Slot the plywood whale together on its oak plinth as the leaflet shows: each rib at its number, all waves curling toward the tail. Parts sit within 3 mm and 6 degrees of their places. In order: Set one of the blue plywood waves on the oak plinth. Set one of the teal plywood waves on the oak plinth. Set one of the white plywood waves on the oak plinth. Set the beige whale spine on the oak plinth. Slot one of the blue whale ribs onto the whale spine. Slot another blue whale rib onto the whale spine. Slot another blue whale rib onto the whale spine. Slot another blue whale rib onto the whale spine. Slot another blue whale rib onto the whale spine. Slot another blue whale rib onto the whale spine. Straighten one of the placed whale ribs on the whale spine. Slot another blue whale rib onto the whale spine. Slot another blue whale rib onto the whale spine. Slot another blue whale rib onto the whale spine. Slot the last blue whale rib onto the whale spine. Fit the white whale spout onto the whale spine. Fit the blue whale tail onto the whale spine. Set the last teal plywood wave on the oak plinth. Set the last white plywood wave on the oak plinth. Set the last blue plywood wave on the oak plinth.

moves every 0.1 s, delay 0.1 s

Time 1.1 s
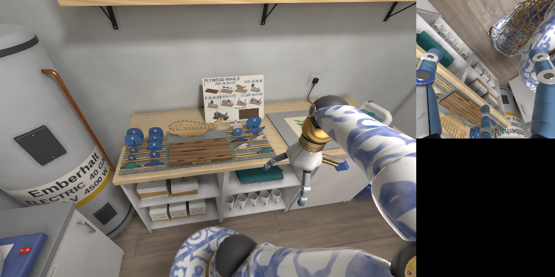C543 R569612331500600499414500448142t500418647i571541647m429541647e553538253

hold
R500499500t500506500i495497500m505497500
R500497500t500512500i490494500m510494500
Rt500511500i490494500m510494500
Rt500509499i491495499m509495499
Rt500506500i491495500m509495500
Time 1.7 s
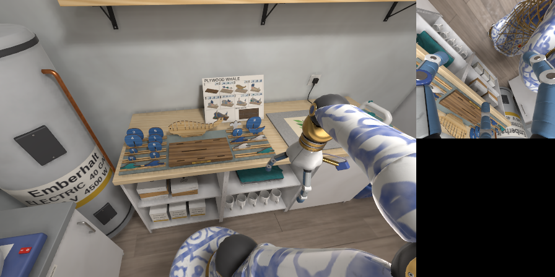C543 R569611331500600499414500448123t500430647i560535647m440535647e553538253

Rt500505500i490495500m510495500
Rt500506500i490494500m510494500
Rt500507500i490494500m510494500
Rt500508500i490494500m510494500 B502500498
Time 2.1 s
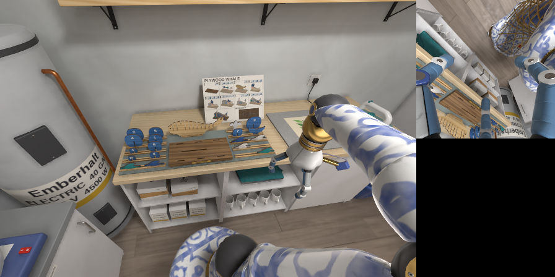C543 R569611331500600499414500448100t500438647i548528647m452528647e553538253

Rt500508500i490494500m510494500 B508501491
Rt500508500i490494500m510494500 B517501481
Rt500508500i490494500m510494500 B526502471
Rt500508500i489494500m511494500 B534502463
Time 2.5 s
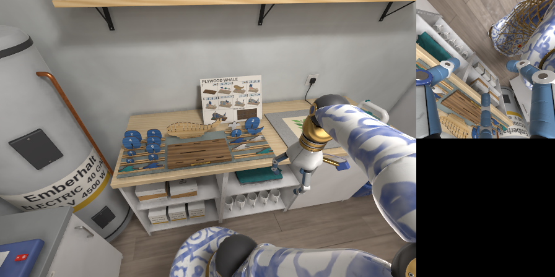C543 R569611331500600499414500448075t500448647i537521647m463521647e551538254

Rt500511500i489494500m511494500 B541503455
Rt500512500i489494500m511494500 B546502450
Rt500512500i490494500m510494500 B548502448
Rt500512500i495497500m505497500 B548502448
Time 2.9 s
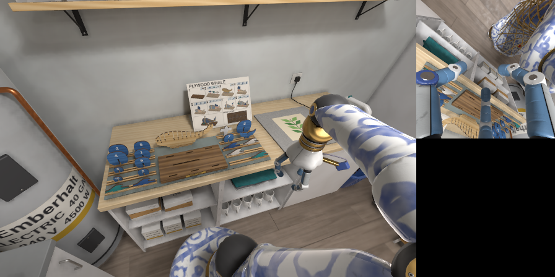C543 R569611331500600499414500448046t500462647i524514647m476514647e551538255

Rt500513500i496498500m504498500 B545503451
Rt500507500i498499499m502499499 B542503454
Rt500507497i489493495m511493495 B536502461
Rt500502500i499499500m501499500 B528501470
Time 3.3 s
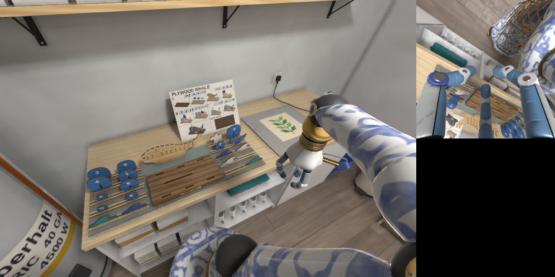C543 R569611331500600499414500448031t500474647i519511647m481511647e553538252

Rt500504499i497498499m503498499 B518501479
Rt500510497i490495495m510495495 B509501490
Rt500501501i503502501m497502501
Rt500498502
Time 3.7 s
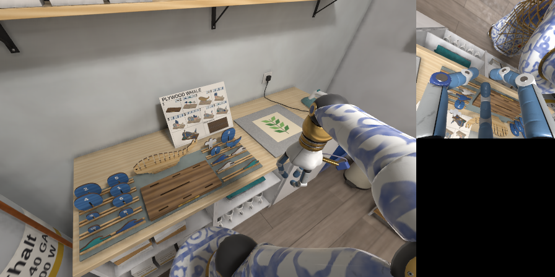C543 R569611331500600499414500448016t500480645i512507644m488507644e553538253

hold
hold
R496496506500503500500
R491494513500508500500
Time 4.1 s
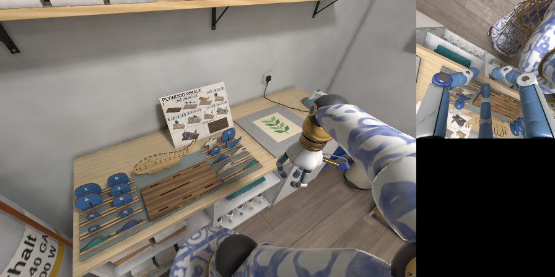C543 R569611332500600499414500449025t500479647i518510646m482510646e552537254

R482500525500514500500
R476510535500520500500
R472517541500523500500
R470521541500524500500
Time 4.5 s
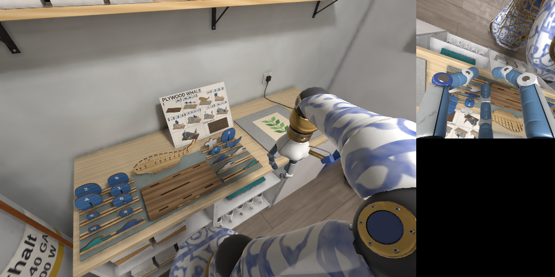C543 R560613343500600499405500470026t500479647i518511646m482511646e541531269

R470524541501525500500
R471524542501526499500e416505569
R473525543502526499500e433516562
R474528542502526500500e453522554
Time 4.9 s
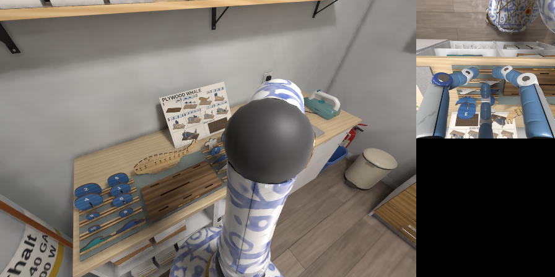C543 R548623360501600498400501507026t500479647i518510646m482511646e509532297

R473529540501525500500e463524546
R472530540501525500500e469527542
R472530540501526500500e473529538
R473530539502526500500e476531535
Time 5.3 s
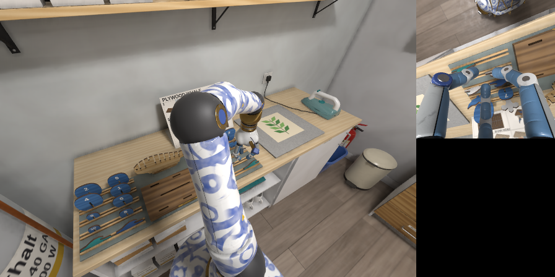C543 R537634375501600498408502539026t500479647i518510646m482511646e497541312

R472531539502525500500e478533533
R473532538501525501500e481535531
R475532536501525501500e484535528
R478531531501522500500e487532524
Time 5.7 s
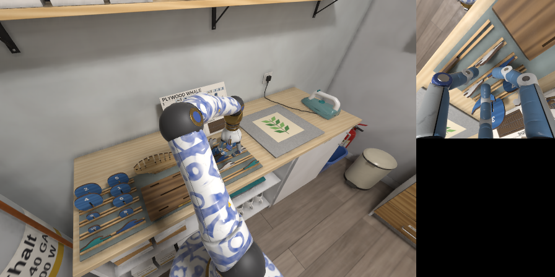C543 R524648393501600497432503573026t500479647i518510646m482511646e486559329

R484526522502516500500e492524517
R491519512502510501500e496515510
R497510504
hold
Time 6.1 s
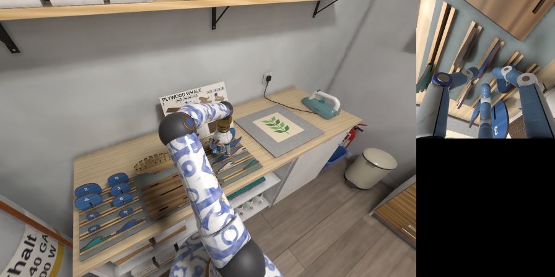C543 R518658401501600498448502585026t500479647i518510646m482511646e483566334

hold
R500499500500500500500
hold
hold
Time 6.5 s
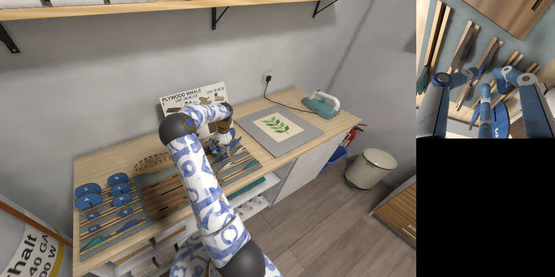C543 R518659401501600498449502586026t500479647i518510646m482511646e483567335

R500507499t500503500i498499500m502499500
R499515498500501500500t500506500i496498500m504498500
R499518499
R500517499t500506500i496498500m504497500
